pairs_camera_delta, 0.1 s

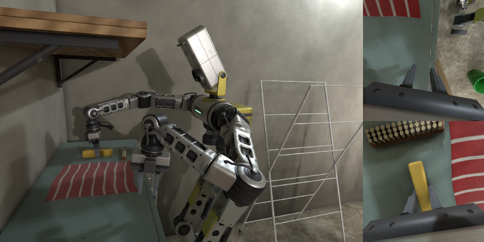R -418 163 1079, 7 97 23, 26 20 -94, 25. L -105 211 659, -14 97 19, 99 12 9, 34. Base. Camera 442, 4 -97 -23

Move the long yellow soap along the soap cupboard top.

R: position x=+1 y=-12 z=-3 rotation rx=-0.1 ry=+0.0 rz=+0.0 grip=-10 | L: position x=+0 y=+0 z=+0 | base forward=+0 left=+0 turn_left=+0.0
